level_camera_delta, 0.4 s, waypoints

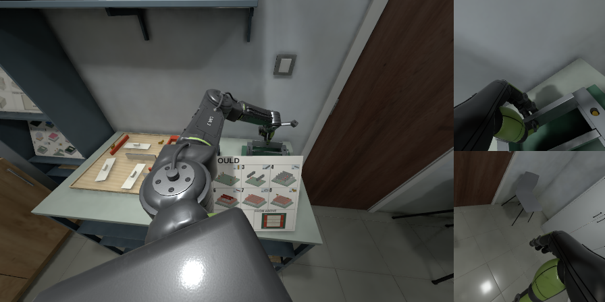R 437 220 -302, 0 100 0, 91 0 42, 96, tips 15 -12 123, 21 106 124, 4 106 125, -13 107 122, -28 104 102. L 230 546 664, 4 100 -3, -9 -3 -100, 5, tips 15 -35 124, 25 -54 126, 6 -55 125, -10 -43 56, -22 -41 51. Base. Head 66 43. Camera 1430, 0 68 73, 100 0 0

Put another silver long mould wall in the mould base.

R500500501500500500500t500500500 L499503499503500499495t502480493i497510496m500507496r500500500l501501501 B500500500
